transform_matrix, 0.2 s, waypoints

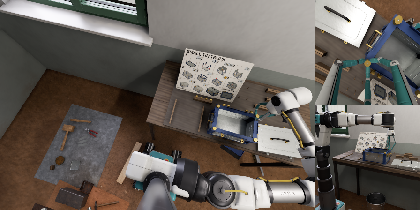R 487 -498 136, 0 0 -100, -7 100 0, 15, tips 0 -14 199, 12 7 199, -12 8 199. Base. Camera 40 5 1055, 34 11 -93, 29 -96 -1
matrix: -0.998 -0.067 0.001 0.487 -0.067 0.998 0.002 -0.498 -0.001 0.002 -1.000 0.136; gripper: 0.015; thumb: 0.000 -0.014 0.199; index: 0.012 0.007 0.199; middle: -0.012 0.008 0.199
base: 0.000 0.000 0.000

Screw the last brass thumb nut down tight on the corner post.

matrix: -0.858 0.513 0.001 0.486 0.513 0.858 0.003 -0.498 0.000 0.003 -1.000 0.137; gripper: 0.000; thumb: 0.000 -0.005 0.196; index: 0.000 0.000 0.195; middle: -0.001 0.000 0.195
